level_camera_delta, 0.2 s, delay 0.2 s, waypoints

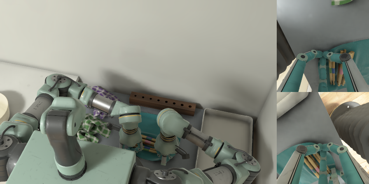R 110 1171 647, -2 100 -7, -96 -4 -27, 0, tips 0 -7 143, 4 1 141, -5 4 143. L -26 1193 707, 0 100 0, -12 0 99, 2, tips 0 9 143, 8 -4 143, -7 -4 143. Camera 1205, 0 76 65, 100 0 0

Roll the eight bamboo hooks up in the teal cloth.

R500501500501500500515t500518489i479489484m522486482 L502500500500500500515t500482488i474514479m525514480
